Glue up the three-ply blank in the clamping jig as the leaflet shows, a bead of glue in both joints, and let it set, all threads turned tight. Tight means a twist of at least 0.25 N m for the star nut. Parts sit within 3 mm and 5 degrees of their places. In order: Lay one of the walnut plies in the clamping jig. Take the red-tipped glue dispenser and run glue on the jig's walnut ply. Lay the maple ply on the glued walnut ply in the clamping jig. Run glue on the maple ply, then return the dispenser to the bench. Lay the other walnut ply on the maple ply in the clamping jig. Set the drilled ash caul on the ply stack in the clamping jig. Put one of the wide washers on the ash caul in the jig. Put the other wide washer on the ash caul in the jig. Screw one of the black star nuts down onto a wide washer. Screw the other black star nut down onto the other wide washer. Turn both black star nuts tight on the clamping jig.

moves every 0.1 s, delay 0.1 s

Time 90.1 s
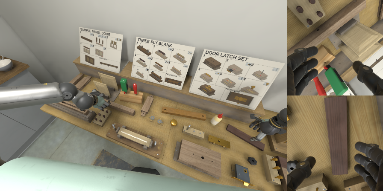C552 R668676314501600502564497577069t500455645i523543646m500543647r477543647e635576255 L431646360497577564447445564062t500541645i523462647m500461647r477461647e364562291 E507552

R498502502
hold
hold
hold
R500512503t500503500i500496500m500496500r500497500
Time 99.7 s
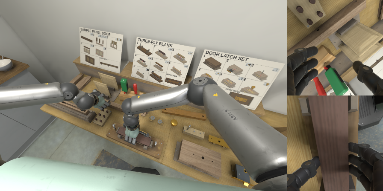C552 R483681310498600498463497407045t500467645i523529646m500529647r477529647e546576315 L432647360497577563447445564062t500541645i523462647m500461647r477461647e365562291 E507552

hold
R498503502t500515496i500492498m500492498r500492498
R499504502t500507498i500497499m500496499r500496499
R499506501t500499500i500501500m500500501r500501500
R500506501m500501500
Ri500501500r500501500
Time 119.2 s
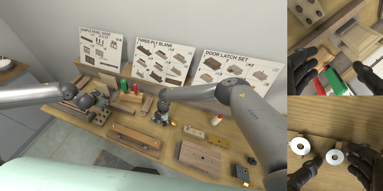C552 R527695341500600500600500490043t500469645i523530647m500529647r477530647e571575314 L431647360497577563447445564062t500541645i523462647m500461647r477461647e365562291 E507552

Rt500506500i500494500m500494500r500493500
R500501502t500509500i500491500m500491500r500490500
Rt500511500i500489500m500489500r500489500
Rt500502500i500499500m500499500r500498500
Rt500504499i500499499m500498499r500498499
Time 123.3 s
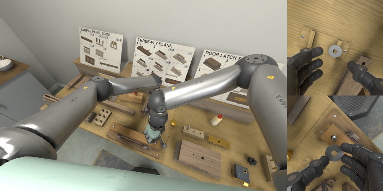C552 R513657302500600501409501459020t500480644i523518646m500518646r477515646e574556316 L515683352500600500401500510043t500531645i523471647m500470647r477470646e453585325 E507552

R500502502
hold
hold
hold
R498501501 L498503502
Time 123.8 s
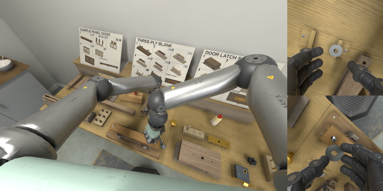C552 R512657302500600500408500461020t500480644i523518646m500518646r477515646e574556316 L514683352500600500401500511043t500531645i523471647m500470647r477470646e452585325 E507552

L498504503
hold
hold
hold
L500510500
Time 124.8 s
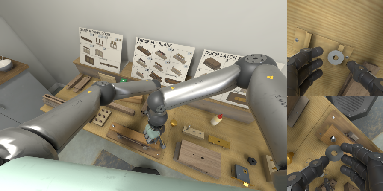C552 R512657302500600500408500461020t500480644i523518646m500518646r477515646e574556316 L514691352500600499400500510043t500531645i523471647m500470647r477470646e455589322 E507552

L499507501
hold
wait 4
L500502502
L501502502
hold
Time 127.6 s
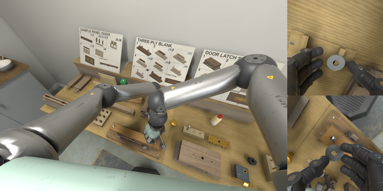C552 R512657302500600500408500461020t500480644i523518646m500518646r477515646e574556316 L514695352500600500400500510041t500530645i523472646m500471647r477471646e457591321 E507552

Lt500489500i500510500m500511500r500510500
Lt500499500i500501500m500501500r500501500
Lt500496499i500501500m500501499r500501500
Lt500497499m500502499
Lt500495499i500502500m500504500r500502500
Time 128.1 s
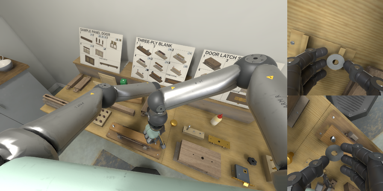C552 R512657302500600500408500461020t500480644i523518646m500518646r477515646e574556316 L514695352500600500401500510028t500523645i523478646m500478647r477478646e457591321 E507552

Lm500504499
hold
Li500502500m500505499r500502500
hold
hold
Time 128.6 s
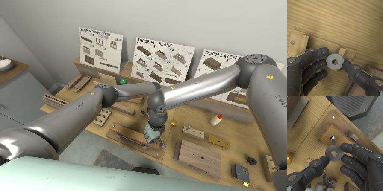C552 R512657302500600500408500461020t500480644i523518646m500518646r477515646e574556316 L515695352500600500401500510026t500522645i523481646m500478647r477480646e457591321 E507552

L499499501m500506499
L499496501
L499491502
L498485501
L493480498504502498500
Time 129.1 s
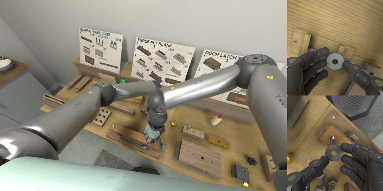C552 R512657302500600500408500461020t500480644i523518646m500518646r477515646e574556316 L514691352500600500401500510026t500522645i523481646m500478647r477481646e455589322 E507552

L486477495508505495500
L476477491512508493500e442495506
L469478488515512493500
R498501501 L465477485515515494500
L459474482515520498500
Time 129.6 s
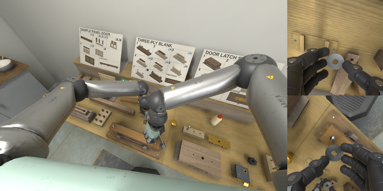C552 R512657302500600500408500461020t500480644i523518646m500518646r477515646e574556316 L504677347511597520404506526026t500522645i523481646m500478647r477481646e429586325 E507552

L454473480513524503500
L451474479510526507500
L450478480505527511500
L448482480499528514500
L449485481492528515500e482470496
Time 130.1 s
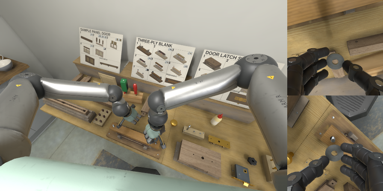C552 R512657302500600500408500461020t500480644i523518646m500518646r477515646e574556316 L478662336514594532427488567026t500522645i523481646m500478647r477481646e398575319 E507552

L451489483486525515500e489468500
L455493486482520513500e498465504
L466497490482514509500e503471506
L478498495486508506500e505483506
L489500498e507491506
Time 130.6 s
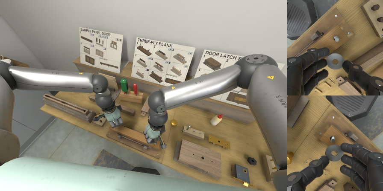C552 R513657302500600500408500461020t500480644i523518646m500518646r477515646e574556316 L456657326502600504459497591026t500522645i523481646m500478647r477481646e387560315 E507552

hold
L499503501499500501500
hold
hold
R501509499499500499500 L494510501497500499500
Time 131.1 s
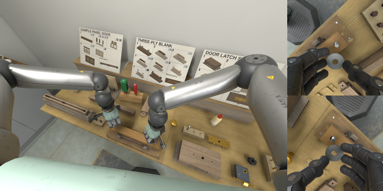C552 R512657302500600500408500461020t500480644i523518646m500518646r477515646e574556316 L455657326499600500460500592026t500522645i523481646m500478647r477481646e388558316 E507552

R503517496 L489518500495500499500
R502519496499500499500 L489520499495500499500
R502516497 L492518500496500499500
R501513499499500500500 L495516500
R500511501 L498512501
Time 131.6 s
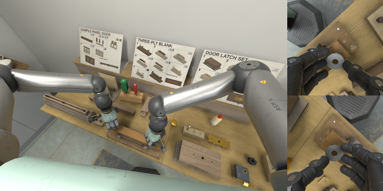C552 R514664299501600499408501461020t500480644i523518646m500518646r477515646e574561316 L451664325501600493460507592026t500522645i523481646m500478647r477481646e386562314 E507552

L500508502
R499503502
hold
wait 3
R500502502
hold
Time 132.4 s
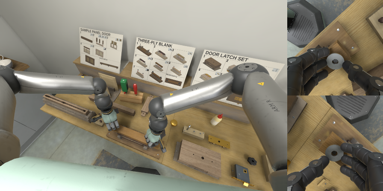C552 R514666299501600498408500461020t500480644i523518646m500518646r477515646e574563315 L451667325501600493460507592026t500522645i523481646m500478647r477481646e386564314 E507552

hold
hold
R498502502 L499503501
R498503502500500499500 L500504501
R498505503 L501506502
R498506503 L501506502
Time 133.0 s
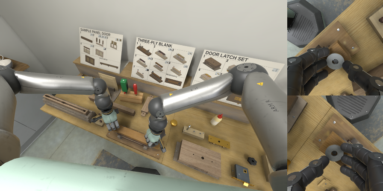C552 R514667300502600499408501461020t500480644i523518646m500518646r477515646e574563316 L451667325501600493461507592026t500522645i523481646m500478647r477481646e386564314 E507552

R498506502 L500506502
R499505501 L499506501
R499505501 L499506501
R499506501 L499506501
L498505501
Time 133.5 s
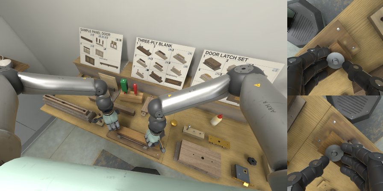C552 R514669300502600499408501461020t500480644i523518646m500518646r477515646e573564315 L451669325501600493461507592024t500522645i523481646m500480647r477481646e387565315 E507552

R499501501 L499502501
R499500502
hold
hold
hold
hold
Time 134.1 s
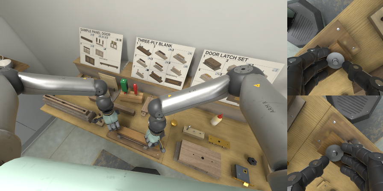C552 R514669300502600499408501461020t500480644i523518646m500518646r477515646e573565315 L451669325501600493461506592024t500521645i523481646m500480647r477481646e387565315 E507552

L499502501500500500500
R499502501i500497499m500499500
R499503501
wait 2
R499502501500499500500t500502500i500498500r500501500
hold
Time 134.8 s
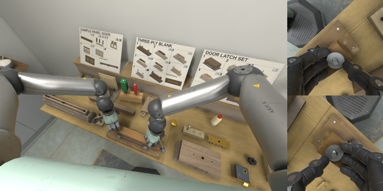C552 R514669300502600499408501461020t500480644i523518646m500518647r477515646e573565315 L451669325501600493461506592024t500522645i523481646m500480647r477481646e387565314 E507552

Ri500498499
Ri500498499 Lt500498500m500503499
Rt500501500i500499500m500499500 Lt500499500m500501500
Rt500500499i500501500m500501500 Lt500501500m500499500
Rt500499500 Li500499500r500499500
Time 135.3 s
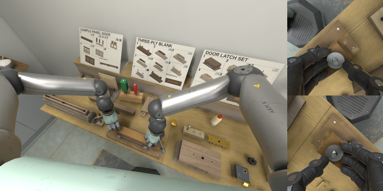C552 R514670300501600499408501460021t500480645i523519647m500518647r477516646e573565315 L451669325501600493461506592025t500522645i523481646m500479647r477481646e387565314 E507552

Rt500499500i500501500m500501500r500501500 Lt500501500i500498500m500499500r500498500
Rt500498500i500501500m500502500r500502500 Lt500501500m500499500
Rt500497500i500503500m500503500r500503500 Lt500503500i500497500m500497500r500497500
Rt500494500i500506500m500506500r500508500 Lt500507500i500493500m500494500r500493500
Rt500491500i500509500m500509500r500511500 Lt500512500i500490500m500491500r500490500
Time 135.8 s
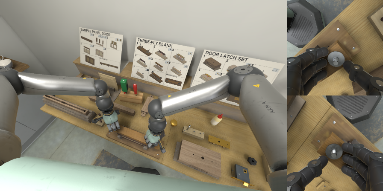C552 R514670300502600499408501460026t500477645i523521647m500521647r477518646e573565315 L451669325501600493461506592029t500524645i523479646m500477647r477479646e387565315 E507552

Rt500489500i500511500m500511500r500513500 Lt500517499i500488500m500490499r500488500
Rt500490500i500510500m500510500r500511500 Lt500516499
Lt500507500
Lt500499500
Lt500496501
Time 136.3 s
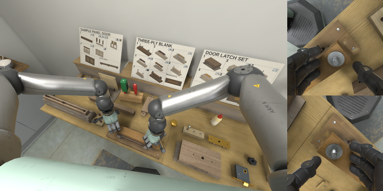C552 R514670300502600499408501460051t500465645i523534647m500534647r477533646e573565315 L451669325501600493461506592056t500540644i523466646m500466646r477466646e387565315 E507552

hold
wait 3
R499501502 L499501501
R499492502 L499492501
R500482502 L500481502501500500500
R504477509506499502500 L508475509508499498500
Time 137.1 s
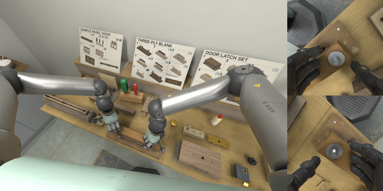C552 R514668300502600499408501460053t500464645i523534647m500535647r477534646e574564315 L451668325501600493461506592053t500537645i523466646m500466646r477466646e387564314 E507552

R512477520514497505500 L519474519517497495500
R520476532521493505500 L530474529525494491500
R527477542526490503500 L539475536530493488500
R530479549526488500500e549480479 L542480540530492486500e513503510
R531482552525488497500e551485475 L542486541527493485500e517509511
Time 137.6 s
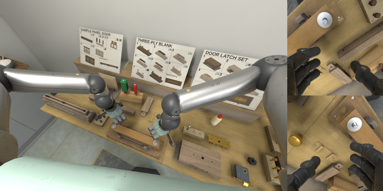C552 R522654313494596527412508453053t500464645i523534647m500535647r477534646e588554312 L463653337511595529453480586053t500536645i523466646m500466646r477466646e385561314 E507552

R530489550521489495500e549493472 L533494534520495488500
R528495548518490494500e548498470 L523500525513497492500
R523499539514493495500e541501470 L512502515507498496500
R517501529510496496500e533504474 L504504506
R509501517505498498500e524502480
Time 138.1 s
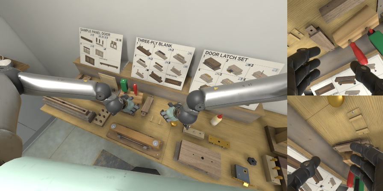C552 R538648339492580559423533445053t500464645i523534647m500535647r477534646e607551301 L480647353522578559441463571053t500536645i523466646m500466646r477466646e389566316 E507552

R502502507e517500487
Re512498489
hold
hold
R499502501500500500500
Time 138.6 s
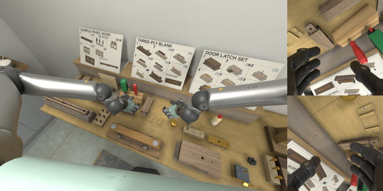C552 R540648343492577563425537445053t500464645i523534647m500535647r477534646e610552299 L480648353522577559440463571053t500536645i523466646m500466646r477466646e389566316 E507552

hold
hold
L497504502
hold
hold
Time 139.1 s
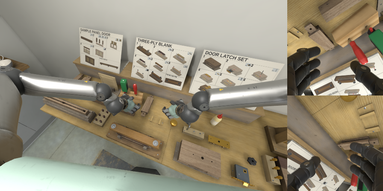C552 R540648343492577563425537445053t500464645i523534647m500535647r477534646e610553299 L480648353522577559440463571053t500536645i523466646m500466646r477466646e389566316 E507552

hold
B500499498
B499494492
B497486481
B496478469
L503503500500500500500 B494471459
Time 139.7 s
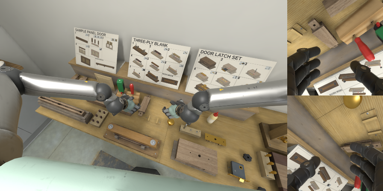C552 R541648343492578563425537445053t500464645i523534647m500535647r477534646e610553300 L481648353523577559440463571053t500536645i523466646m500466646r477466646e389566314 E507552

B492463450
B491457442
L498502501 B489452433
B488450428
B487448424
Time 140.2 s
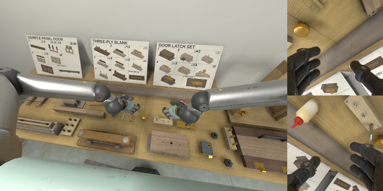C553 R537649340491578562425536445053t500464645i523534647m500535647r477534646e599551297 L477648350522578559441463571053t500536645i523466646m500466646r477466646e377565307 E507552

L487500492 B486447423
B486446421
R496500498 L496505500 B486447423
R498502502499500500500 B487448426
R498501501 L498506502 B489452433
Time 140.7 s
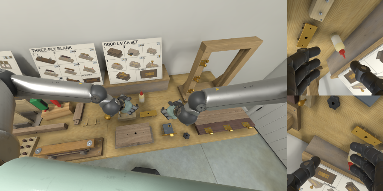C552 R536648340491577563425537445053t500464645i523534647m500535647r477534646e598552301 L476647350522577559440463571053t500536645i523466646m500466646r477466646e375565307 E507552

B491457438
B492463447
R492498497 B493469456
B495477467
R502497491 B497485477
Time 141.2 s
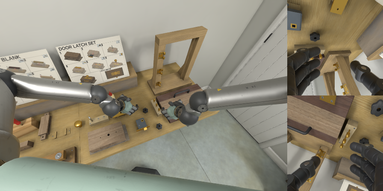C553 R537647337491578562426536444053t500464645i523534647m500535647r477534646e605550293 L477648346523578559440464571053t500536645i523466646m500466646r477466646e382564303 E507552

L504496493 B498492487
L502498496
R494500498 L496501500
hold
hold
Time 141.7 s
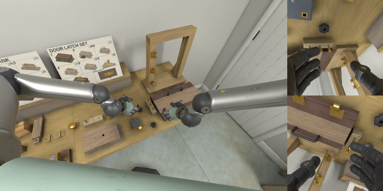C553 R539647336491577563425537445053t500464645i523534647m500535647r477534646e609550291 L479647346522577559440463571053t500536645i523466646m500466646r477466646e386564307 E507552

L500501499
L502500497
hold
hold
R495500499
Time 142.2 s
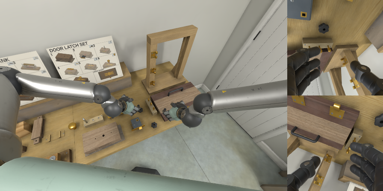C553 R539647336491577563425536445053t500464645i523534647m500535647r477534646e609550290 L479647346522577559440463571053t500536645i523466646m500466646r477466646e386564307 E507552

R496499498 L497501499
L498501499 E510500
E536500
E569500
E596500
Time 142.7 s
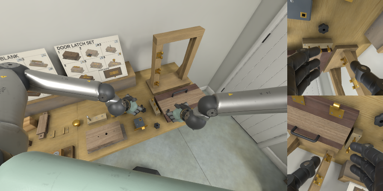C553 R548647332496577563421536451053t500464645i523534647m500535647r477534646e614550281 L489647347527577557446463576053t500536645i523466646m500466646r477466646e393564316 E512552

E605500
E593500
E563500
R496500500
hold
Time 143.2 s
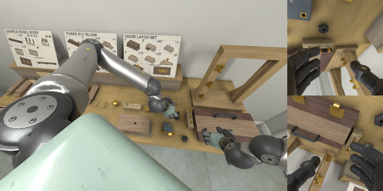C552 R589647299525577558407536492053t500464645i523534647m500535647r477534646e625550223 L543647339550577539486463592053t500536645i523466646m500466646r477466646e444564355 E538552

hold
hold
hold
hold
L505510504496499505500
L514521507491499510500
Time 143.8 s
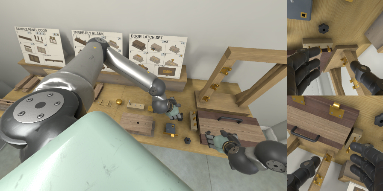C552 R590647297527577558407537494053t500464645i523534647m500535647r477534646e625550220 L546647338550578537489464592053t500536645i523466646m500466646r477466646e447564356 E540552

L522531510486498517500
L525538512483497522500
L524536510483497522500e577506483
L519533508486498519500e573505478
L516530508488498516500e570510472
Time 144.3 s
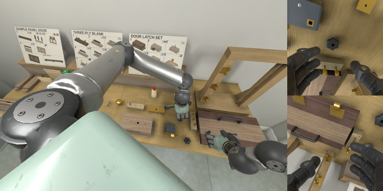C552 R590647297527577557407536494053t500464645i523534647m500535647r477534646e624550220 L557665343518597514493487599053t500536645i523466646m500466646r477466646e472566353 E540552

L512527506490498513500e564514468
L509523504493498510500
L504514503496499505500
hold
L496501500
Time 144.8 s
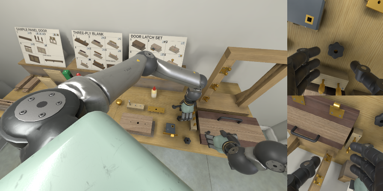C552 R590647297527577558407536494053t500464645i523534647m500535647r477534646e624551221 L563677346500600500491500600053t500536645i523466646m500466646r477466646e493571343 E540552

hold
hold
hold
hold
L496500497
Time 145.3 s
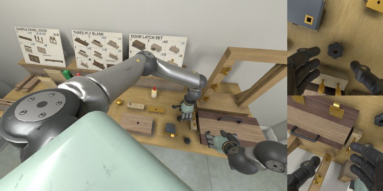C552 R590647297527577558407536494053t500464645i523534647m500535647r477534646e624551220 L564677346500600500492500600053t500536645i523466646m500466646r477466646e494571343 E540552

L496499497
hold
hold
hold
L496510500500502501500
L496519500500504501500
